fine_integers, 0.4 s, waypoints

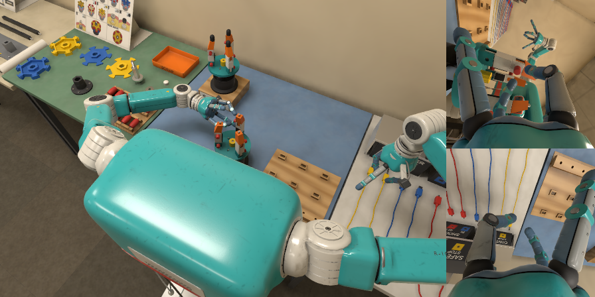R 375 -386 225, 0 1 -100, 56 83 1, 24, tips 0 -18 123, 96 0 108, 0 19 124, -96 0 108. L 406 108 179, -10 -99 3, 91 -8 42, 23, tips 0 18 123, 88 0 115, 0 -18 123, -87 0 116. Base. Camera -176 -183 932, 50 28 -82, 46 -89 -2
37492,-38614,22489,9208,30036,141,2397,0,-1835,12300,9643,0,10840,0,1902,12361,-9639,0,10830,40637,10764,17935,14125,8119,-9693,2255,0,1806,12283,8820,0,11528,0,-1789,12302,-8699,0,11593,0,0,0

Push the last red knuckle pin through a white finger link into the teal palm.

37498,-38624,22493,9207,30034,149,2446,0,-1876,12300,9641,0,10853,0,1912,12358,-9633,0,10838,38532,9611,26512,18916,3824,-8512,2373,0,1843,12283,9494,0,10935,0,-1886,12308,-9591,0,10861,-1,0,1
